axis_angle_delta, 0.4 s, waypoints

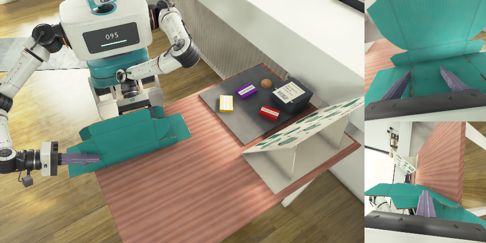R 531 -172 846, 7 92 -39, 2 -40 -92, 0. L 438 6 759, 84 -1 -55, -1 -100 0, 101. Base. Camera 1029 -5 1608, -57 18 -80, 33 94 -3

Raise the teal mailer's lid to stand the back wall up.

right position: 5.3 -2.0 -2.5; rotation: -0.99 0.00 0.14 7.6
left position: 0.2 0.0 -1.7; rotation: 0.00 1.00 -0.02 17.0; gripper: 10.0
base: -0.1 0.0 0.0
